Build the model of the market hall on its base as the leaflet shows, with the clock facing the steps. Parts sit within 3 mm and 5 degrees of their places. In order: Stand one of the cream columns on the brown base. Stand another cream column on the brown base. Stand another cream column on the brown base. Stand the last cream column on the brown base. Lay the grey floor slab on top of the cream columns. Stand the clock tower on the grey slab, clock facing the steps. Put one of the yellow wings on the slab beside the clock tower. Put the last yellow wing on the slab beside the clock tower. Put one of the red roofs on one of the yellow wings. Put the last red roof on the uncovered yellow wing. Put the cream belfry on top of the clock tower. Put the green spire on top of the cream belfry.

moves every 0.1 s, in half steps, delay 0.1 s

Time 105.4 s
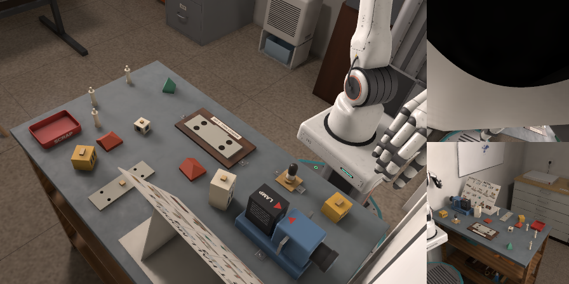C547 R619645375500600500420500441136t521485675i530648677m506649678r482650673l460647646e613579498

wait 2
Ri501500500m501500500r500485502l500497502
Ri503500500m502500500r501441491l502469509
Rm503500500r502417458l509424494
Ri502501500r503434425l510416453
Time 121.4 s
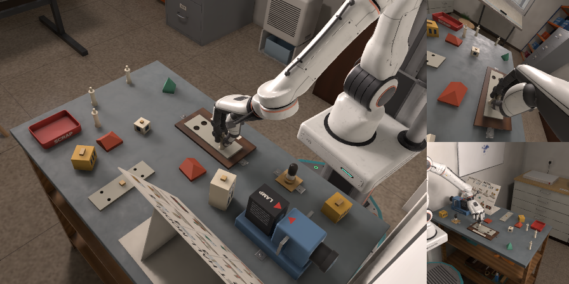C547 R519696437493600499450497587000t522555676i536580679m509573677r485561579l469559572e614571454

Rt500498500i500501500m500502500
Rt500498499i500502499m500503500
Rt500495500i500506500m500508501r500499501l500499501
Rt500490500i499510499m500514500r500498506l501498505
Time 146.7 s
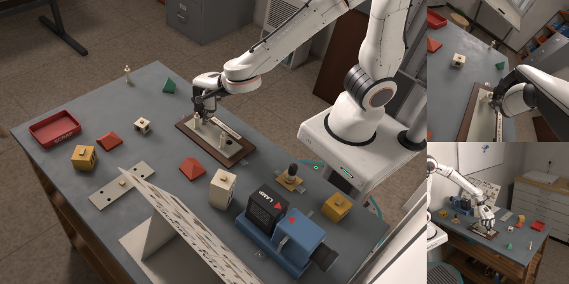C547 R504697463499600505451495587001t521556676i534576678m508581677r486561579l469559572e605572455

R500502500
hold
R500502500
hold
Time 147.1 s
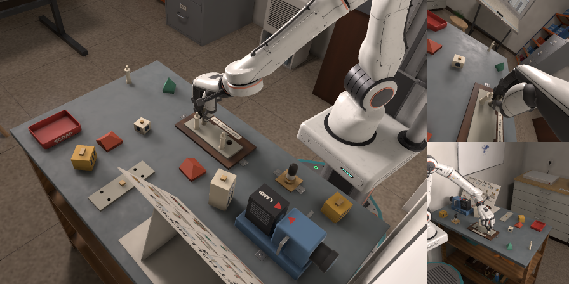C547 R504697463497600507451492587001t521556676i534576678m508581677r486561579l469559572e605572455

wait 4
R500500500
hold
hold
hold
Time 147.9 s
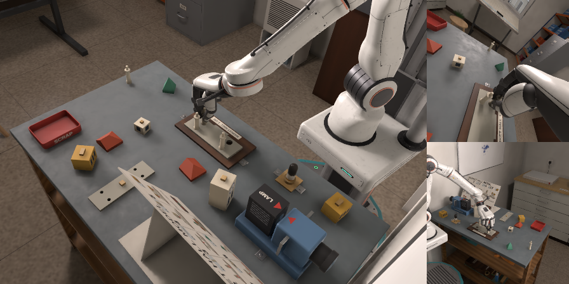C547 R504697463497600507451492587001t521556676i534576678m508581677r486561579l469559572e605572455

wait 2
Rt498511496
hold
Rt499510497i499496498m500493497
Rt500505499i500498500m500497499
R502502502t501500500i500501500m500501500
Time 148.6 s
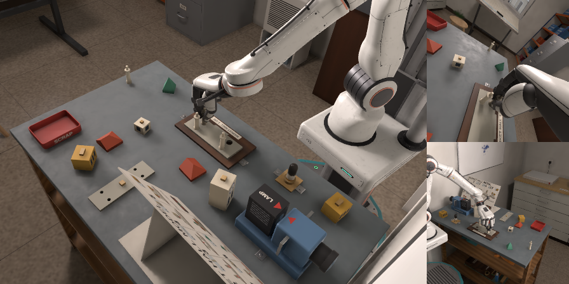C547 R503697463497600507451492587002t520555676i534576678m508581677r486561579l469559572e605572455

R502504502t500499500i500501500r501500500l499500500
Rt500499500i500502500m500502500
Rt500498500i500503500m500502500
Rt500497500i500504500m500504500
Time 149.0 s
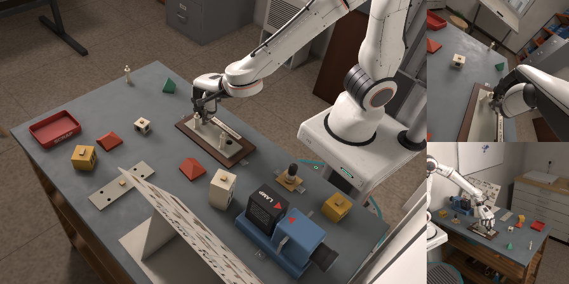C547 R504697463497600507451492587006t520553677i534578678m508583677r487561579l468559572e605572455

Rt501490500i500512500m500510500r499500504l501500504
Rt501492500i500510500m500508500r499498505l502497507
Rm500503500r499497510l502496506
Rm500498500r500499506l501498506
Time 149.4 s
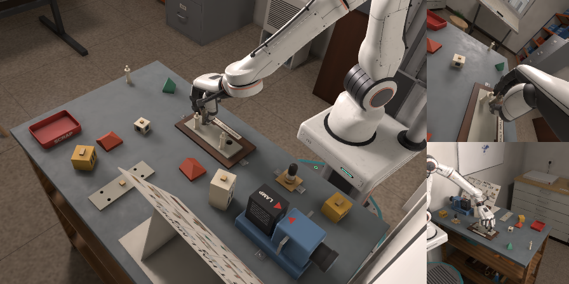C547 R504697463497600507451492587025t521544677i534589678m508592677r486559584l469557577e605573455

Rt500499500r500501505l500501504
R500498500r500500503l500501504
Rl500500502
Rr500499502
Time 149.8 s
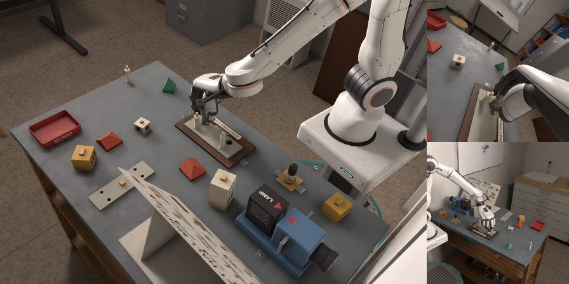C547 R503697463497600507451492587025t521543677i534590678m508590677r486558591l469556583e605572455

Rr500499502l501499501
hold
R502482500
R502456500
R493436507
R479426516498502500500
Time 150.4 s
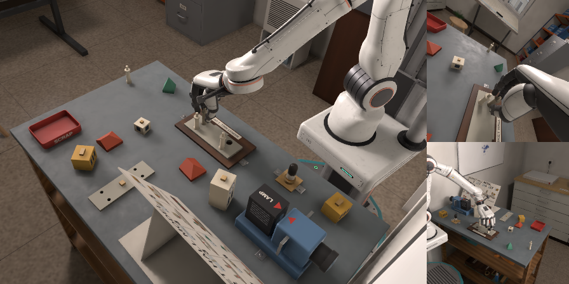C547 R504693463497600507451492587025t521543677i534590678m508589677r486558593l470555584e607572455

R455442536
R431470556498504500500
R419494567498504498500
R414500568498504500500
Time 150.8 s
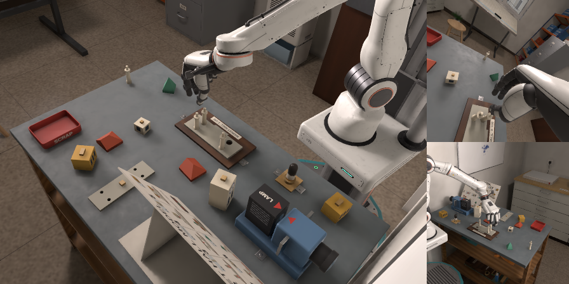C547 R494681471497600506453494588025t521543677i534590678m508589677r486558593l470555584e606572457

R416500568500504502500
R416500568500504502500
R414500568500504502500
R414498570500504502500
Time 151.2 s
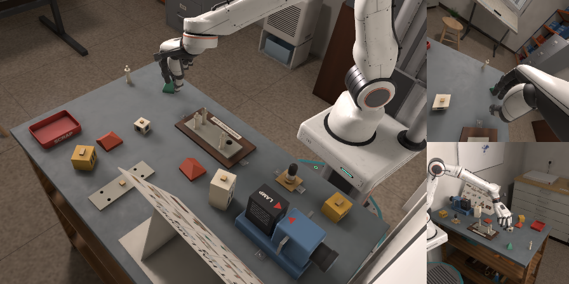C547 R476681486499600504455496589025t521543677i534590678m508589677r486558593l470555584e591577459

R416498570
R417498566500502502500
R414498568500504502500
R414498570499504504500
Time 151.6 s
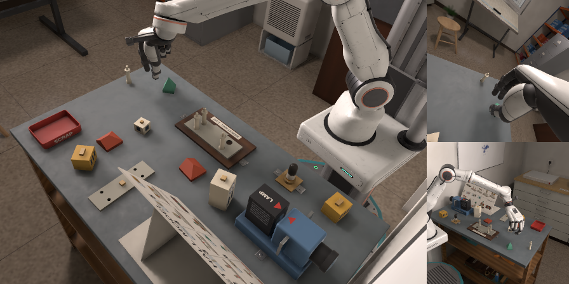C547 R458680501500600503457498590025t521543677i534590678m508589677r486558593l470555584e574586464

R416502568499504504500
R422508561500504502500
R438520548500506502500
R461530534499506504500
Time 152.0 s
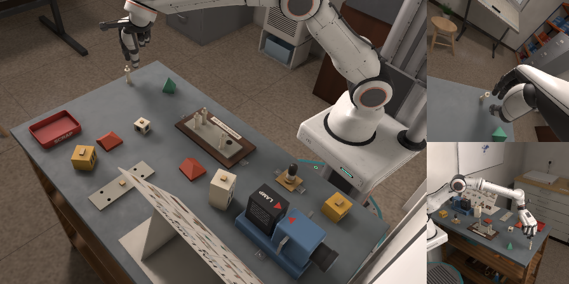C547 R439681515501600501460499592025t521543677i534590678m508589677r486558593l470555584e558601470

R483522515499504504500
R495508505
hold
hold
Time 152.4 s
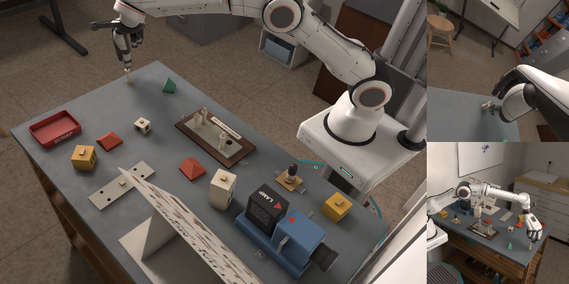C547 R434686520500600500463500593025t521543677i534590678m508589677r486558593l470555584e552610473

hold
hold
hold
R504496499
hold
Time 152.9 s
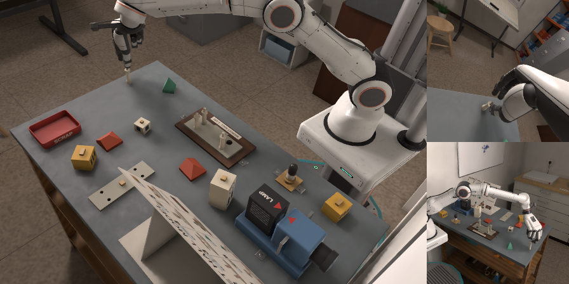C547 R434686520500600500463500593025t521543677i534590678m508589677r486558593l470555584e552609472

hold
hold
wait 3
R502514498500502500500
R503530496
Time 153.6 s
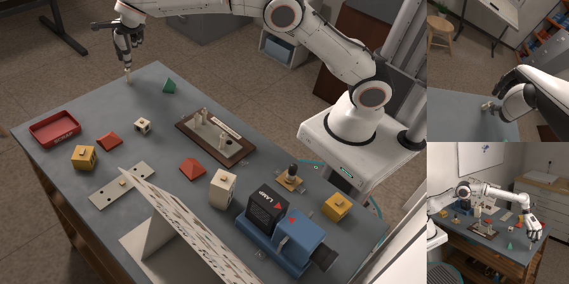C547 R434686520500600500463500593025t521543677i534590678m508589677r486558593l470555584e552609472

R503544496500502498500
R502544498
R502540498
R502528498
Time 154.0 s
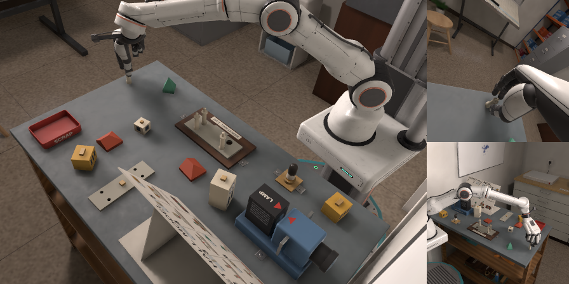C547 R434696519501600500465500594025t521543677i534590678m508589677r486558593l470555584e550612472

R504512501
R502502500
hold
hold
Rt500503500i500498500m501498500
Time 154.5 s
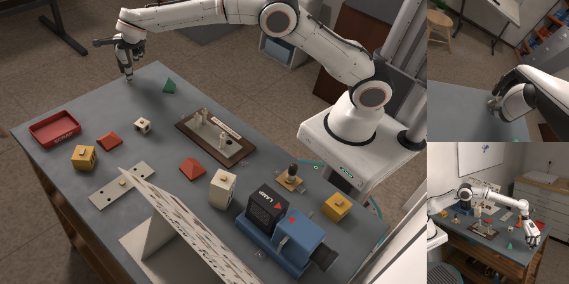C547 R434699519501600500465500594025t521543677i534590678m508589677r486558593l470555584e550613472

Rt500505500i500495500m501496500
hold
Rt500504500i500495500m500496500
Rt500504500i500495500m500496500
Rt500504500i500495500m500496500
